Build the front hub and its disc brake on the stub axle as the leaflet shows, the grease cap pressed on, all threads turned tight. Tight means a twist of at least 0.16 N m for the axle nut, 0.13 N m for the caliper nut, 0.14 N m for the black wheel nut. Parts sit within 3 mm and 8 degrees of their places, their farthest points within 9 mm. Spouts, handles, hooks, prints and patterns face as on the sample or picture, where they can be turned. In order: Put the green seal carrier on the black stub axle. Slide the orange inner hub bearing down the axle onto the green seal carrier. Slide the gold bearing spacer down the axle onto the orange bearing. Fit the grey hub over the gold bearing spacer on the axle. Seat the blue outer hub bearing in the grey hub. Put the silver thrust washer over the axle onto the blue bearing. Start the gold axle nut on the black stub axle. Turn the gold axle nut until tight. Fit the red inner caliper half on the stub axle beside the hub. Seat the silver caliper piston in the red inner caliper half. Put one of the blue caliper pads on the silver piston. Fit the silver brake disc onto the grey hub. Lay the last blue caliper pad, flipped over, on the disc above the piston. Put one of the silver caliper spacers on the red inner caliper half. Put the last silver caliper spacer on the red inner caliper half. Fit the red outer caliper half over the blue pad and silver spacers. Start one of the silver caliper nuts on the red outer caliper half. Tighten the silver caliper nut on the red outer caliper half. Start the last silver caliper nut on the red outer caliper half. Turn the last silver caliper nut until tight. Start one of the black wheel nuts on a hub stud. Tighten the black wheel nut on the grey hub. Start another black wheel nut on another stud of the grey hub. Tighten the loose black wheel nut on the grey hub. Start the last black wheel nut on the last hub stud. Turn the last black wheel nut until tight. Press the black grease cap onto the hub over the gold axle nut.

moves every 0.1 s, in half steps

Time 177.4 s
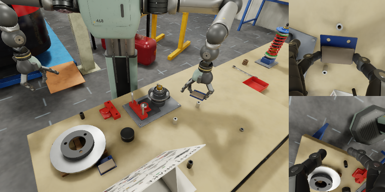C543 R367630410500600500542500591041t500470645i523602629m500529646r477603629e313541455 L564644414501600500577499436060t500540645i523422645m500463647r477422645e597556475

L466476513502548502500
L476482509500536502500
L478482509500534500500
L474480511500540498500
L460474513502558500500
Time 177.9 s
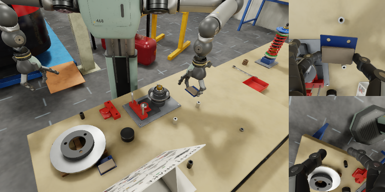C543 R367630410500600500542500591041t500470645i523602629m500529646r477603629e313541455 L556639416501600499547499412060t500540645i523422645m500463647r477422645e597554473

L450472515502572500500
L446474513502578500500
L446478511502578500500e491466464
L446484509500578500500
L446486507500578500500
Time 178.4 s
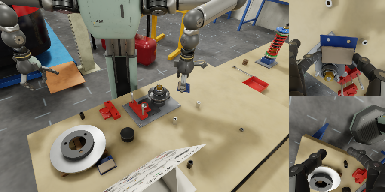C543 R367630410500600500542500591041t500470645i523602629m500529646r477603629e313541456 L541634419501600499475499403060t500540645i523422645m500463647r477422645e595546465

L446490507502576502500
L446494505502576502500
L446498501500578500500e473466443
L446502499500578500500e469468439
L444506499502578502500e467474439
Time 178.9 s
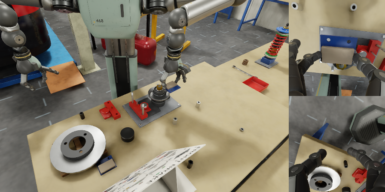C543 R367630410500600500542500591041t500470645i523602629m500529646r477603629e313541455 L527634419501600499417500445060t500540645i523422645m500463647r477422645e589538450

L446510497502576502500e461478439
L446512495500576502500
L446514493500576502500
L444516493500578500500
L444518493500578500500
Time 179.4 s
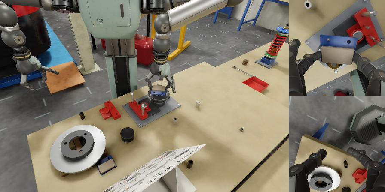C543 R367630410500600500542500591041t500470645i523602629m500529646r477603629e313541455 L511638418500600499401500515060t500540645i523422645m500463647r477422645e577534433

L444516491500578502500e445496443
L446518493500578502500e445496447
L448520495500578500500e441502447
L452526495500570500500e447512453
L462536495500554502500e457522463
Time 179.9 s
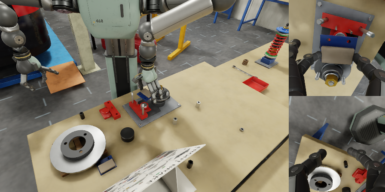C543 R367630410500600500542500591041t500470645i523602629m500529646r477603629e313541456 L497645415499600500433500574060t500540645i523422645m500463647r477422645e561534418

L476540497500536502500
L490532500
L500518504500504500500
L502506504
hold
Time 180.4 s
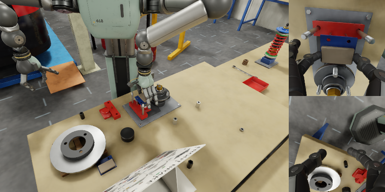C543 R367630410500600500542500591041t500470645i523602629m500529646r477603629e313541456 L495651415499600500442500582060t500540645i523422645m500463647r477422645e557539414

hold
hold
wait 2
L504498502
hold
hold
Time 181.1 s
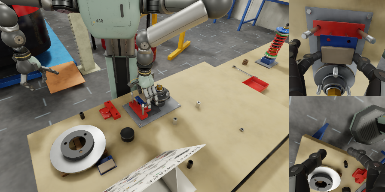C543 R367630410500600500542500591041t500470645i523602629m500529646r477603629e313541456 L495652415499600500442500581060t500540645i523422645m500463647r477422645e557539414

hold
L500500502494500504500
L500504502490498508500e524524513
L500508504
L502512504e512528504
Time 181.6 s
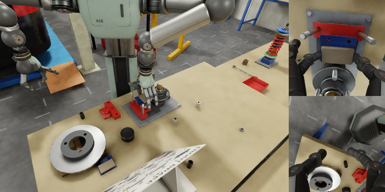C543 R367630410500600500542500591041t500470645i523602629m500529646r477603629e313541456 L495653415496600495441501581060t500540645i523422645m500463647r477422645e560543415

L500512500
L500512502
hold
hold
hold
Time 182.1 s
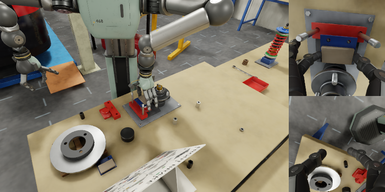C543 R367630410500600500542500591041t500470645i523602629m500529646r477603629e313541456 L495655415496600496441501581060t500540645i523422645m500463647r477422645e561546415

L502508502
L500518502
L500526502
L500530502
L500524502
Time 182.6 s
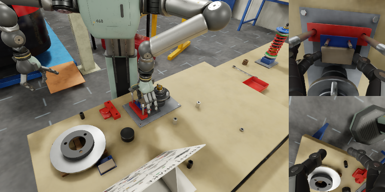C543 R367630410500600500542500591041t500470645i523602629m500529646r477603629e313541456 L495662415496600496441501581060t500540645i523422645m500463647r477422645e560550414

L500514502
L500506502
hold
hold
R508502490500496500500t500498500m500502500 Lt500485497m500524494
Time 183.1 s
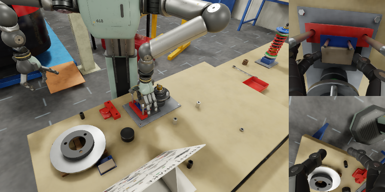C543 R367630410500600500542500591041t500470645i523603629m500529646r477603629e313541456 L495663415496600495441501581060t500540645i523422645m500463646r477422645e560552414

R515506476500492498500t500494500m500506500 Lt500495500m500509499
R527512453500486496500t500491500m500509500 Lt500501500m500500501
R538520433498480494500t500489500m500511500 Lm500499500
R548526413498474494500t500489500m500510500 Lt500501500
R554528403498470492500m500507500e560490413 Lm500500499
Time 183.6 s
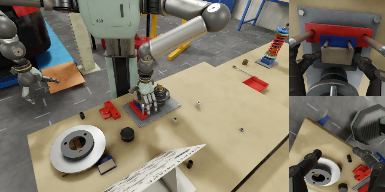C543 R376636392505600500525499597066t500458645i523603629m500541647r477603629e321539441 L495663415496600495441501581064t500542645i523422645m500460647r477422645e560552414

R556528399498468492500e562494416 Lt500502501m500499500
R554528399498468492500e566504420 L502496502
R556528399498470490500e574510422 L502486504
R556528399498470490500 L500468502
R556528399498468492500 L500440500500498500500t500504500i500490495m500497500r500490495
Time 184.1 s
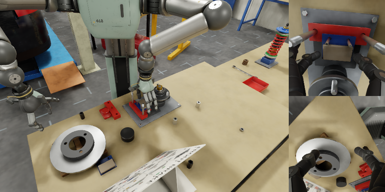C543 R391644363512599502495499600071t500455645i523603629m500543647r477603629e340540419 L495659414496600495441501581067t500544646i523422645m500459647r477422645e560550414

R556528401500470492500 L500414496500492500500t500506500i500485491m500494500r500485491
R556528413500474492500 L496396488500480500500t500507499i500482488m500493500r500485491
R550526435498478494500 L490392480502466500500i500487491r500487491e496422516
R541522465498486496500 L483406468506448498500i500491493m500498500r500490492
R528514491 L477432459506432498500t500507500i500493494m500502500r500491493
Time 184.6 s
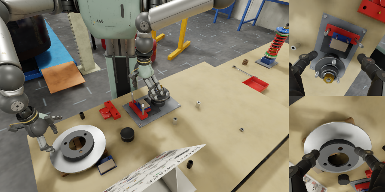C543 R405651346517598505475499597071t500455645i523603629m500543647r477603629e363547405 L492633408497600497419499558082t500552645i523402632m500453647r477402633e561532418

R514506504 L471466453506424498500t500502500i500495496m500503500
L471490449506422498500t500498500
L473504449506422500500t500493500
L473510449506420500500t500493500e465514475
R500498502 L475512451506422502500e465518477
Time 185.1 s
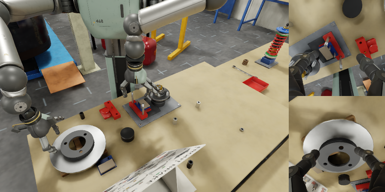C543 R406652346517598505476500597071t500455645i523603629m500543647r477603629e364548405 L485632394498600503401499488076t500549645i523397629m500455647r477397629e551532413

L475512451504422502500t500496500e471522479
L475510451504422502500t500501500m500501500
L473510451504422504500t500496499i500502502m500510499r500502501
L475512451502422506500t500501500i500500501m500501500r500501500
L475512451502422506500t500499500m500501500
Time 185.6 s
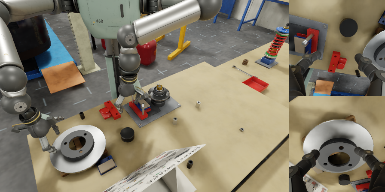C543 R406652346517598505476500597071t500455645i523603629m500543647r477603629e364548405 L478635380492600505435498424069t500547645i523397629m500460647r477399630e546539408

L473510451502420506500t500499500m500495500r500498499
L471512453500422506500m500497500r500499500
L459518451500424506500i500499499
L445526447500426508500
L425536446500432506500e431538474
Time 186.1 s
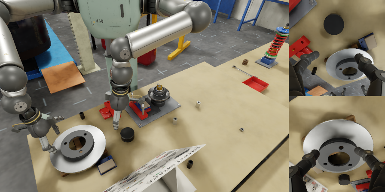C543 R406652346517598505476500597071t500455645i523603629m500543647r477603629e364547405 L466641365484599499501499400072t500546645i523399631m500456647r477397629e538548404

L411542448500446504500i500498498e409538472
L409544462500466504500e405536478
L417542474498482502500e410534484
L442526483498492500500
L464516493
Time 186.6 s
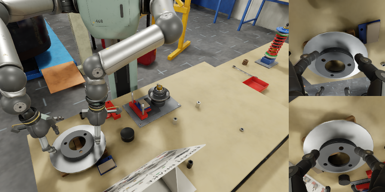C543 R405652346517598505476500597071t500455645i523603629m500543647r477603629e364548405 L446651356484599496525500403072t500546645i523399631m500456647r477398630e516556399

L486506498
hold
hold
hold
hold
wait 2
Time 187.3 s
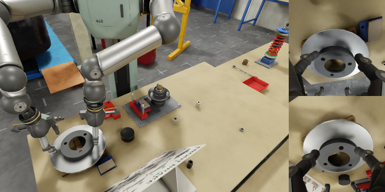C543 R406652346517598505476500597071t500455645i523603629m500543647r477603629e364547405 L445652356483599496524500403072t500546645i523399631m500456647r477398630e514557399

R502498504
hold
R500498504
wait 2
R502506502 L496506502
R502516504 L490516500
R500528504 L486528498
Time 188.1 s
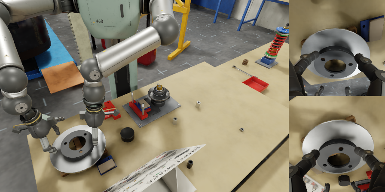C543 R406654346517598505476500597071t500455645i523603629m500543647r477603629e364549405 L444654355483599496524500403072t500546645i523399631m500456647r477398630e512558399

R500536502 L486534498
R502538504 L488538500500500502500
R504534504 L494536502
R502528504 L500530504
R502518504 L502522502
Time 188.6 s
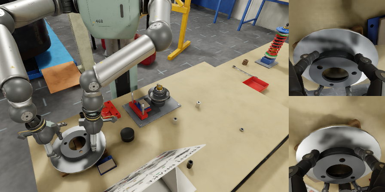C543 R406663346517598505476499597071t500455645i523603629m500543647r477603629e366555404 L441663355483598496524500403072t500546645i523399631m500456647r477398630e508564400

R502510504
L500502502
R508498504 L494498502
R516496506 L488498500
R522498507 L482498498
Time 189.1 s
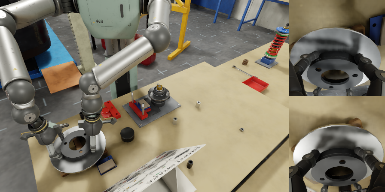C543 R407665346517598505476500597071t500455645i523603629m500543647r477603629e366556404 L439665354483598496524500403072t500546645i523399631m500456647r477398630e505565400

R524498509 L478498497
R526498509 L476498497
R532498509 L468496497
R538498511 L462494497t500498500i500498498m500504500
R542498513t500503500 L460494497t500490500i500500499m500516500r500501501
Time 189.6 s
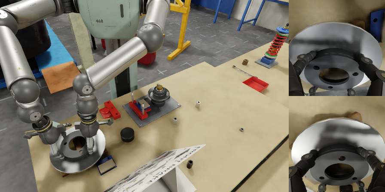C543 R409665347515599504478500597079t500452644i523603629m500549646r477603629e368556403 L437666353485599497524500403080t500548645i523399631m500450646r477398630e499566400

R542498513t500510500i500497503m500485499r500497503 L460494499t500482498i500503502m500528497r500504504
Rt500519499i500494505m500473497r500495505 Lt500477497i500505504m500537495r500508506
Rt500525498i500494505m500465495r500494505 Lt500477497i500505504r500507506
Ri500494505r500494505 Li500504503r500506505
R544496513i500494505r500494505 L462492501i500503502r500507505
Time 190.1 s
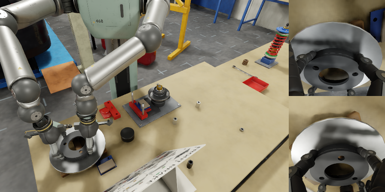C543 R409665347514599503478500598078t500452644i523597634m500548646r477597634e368556403 L437666353486599497525500403078t500546645i523408638m500450646r477405636e498566401

R544492513i500493505r500493505 L462488501
R544488513i500493505r500493505 L462482499
R544480513 L462474499i500499499r500504502
R544470513i500495503r500495503 L462466501r500504502
R546464513 L464458501r500504502
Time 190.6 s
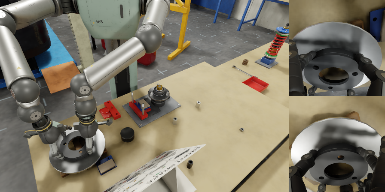C543 R409664347514599504478499598078t500451645i523588640m500547647r477588640e367555404 L437665353487599498525501403078t500546645i523414642m500451646r477414641e499565400

R548458515e516478494 L466452503i500497498r500505503
R555448523i500498501m500466494r500497502 L474440511
R567440532 L486432520
R585442548i500498501 L505434536
R602446564i500498501r500500499 L523440549
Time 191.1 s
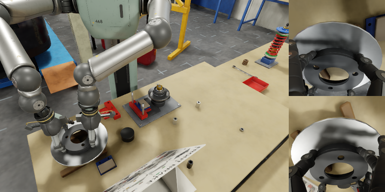C543 R414655352514599504478500598078t500452645i523584643m500547647r477584643e365548404 L442656357487599497525501403078t500547645i523415642m500451646r477419644e509560399

R612450571500496494500 L533442557496502508500
R614450573i500498501r500500499 L535442559
R612450575i500498501r500496502 L535444559496504508500e576474510
R610450575502498492500i500498501r500494503e524494491 L533444559e576472516
R608450573e538482491 L533444559e572474518
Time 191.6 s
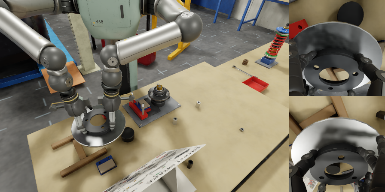C543 R433647368513599503479500598078t500452645i523582644m500547647r477581644e367545404 L461648374487599497524501403078t500547645i523414642m500451646r477419644e534555402

R610450573e546478489 L533442557
R610450573e550484489 L535446557
R610450573e552484491 L535446557496504510500
R608452573500498490500 L533446555
R604452572 L531448553496504508500e559458539
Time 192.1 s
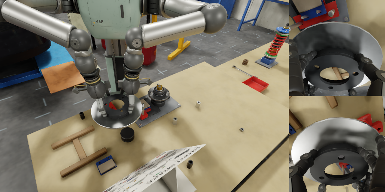C543 R452638385513599503479500598078t500452645i523581644m500548647r477578645e376540403 L479639391486599498523501403078t500547645i523414642m500452647r477419644e557550412

R593454562 L521452544e541456533
R581460552502498490500 L509458534e537470529
R565470538 L492466520e518484518
R553474527 L482470510e506494508
R542476517 Le500496500
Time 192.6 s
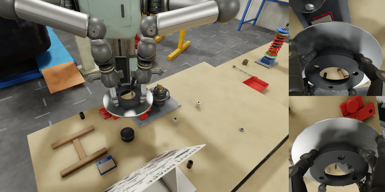C543 R463634395513599503480500598078t500452645i523581644m500548647r477578645e384538402 L490634401486599498523501403078t500547645i523414642m500452647r477419644e567544420

hold
L464480495
hold
B500500501
B500498507
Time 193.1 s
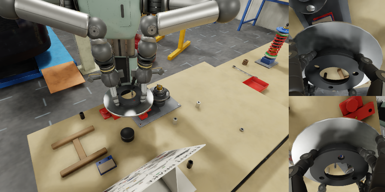C543 R464633395513599503480499598078t500452645i523581644m500548647r477578645e384537402 L490634401486599498523501403078t500547645i523414642m500452647r477419644e567544421

B501496519
B502493533
B503490545
B504488555
B505486564
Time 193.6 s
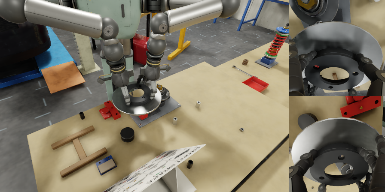C543 R476633397513599505465499594078t500452645i523581644m500548647r477578645e395537392 L501634407487599496538501408078t500547645i523414642m500452647r477419644e573544436

B505485570
B505484575
B505484575
B505484572
B504485568
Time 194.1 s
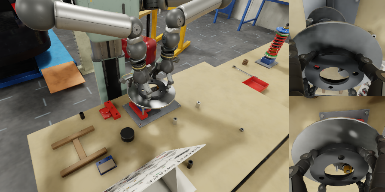C543 R496633404511599509440499580078t500452645i523581644m500548647r477578645e419537377 L518634421488599493562501421078t500547645i523414642m500452647r477419644e579544468

B504487561
B504489552
B503491540
B501494528
B501497514
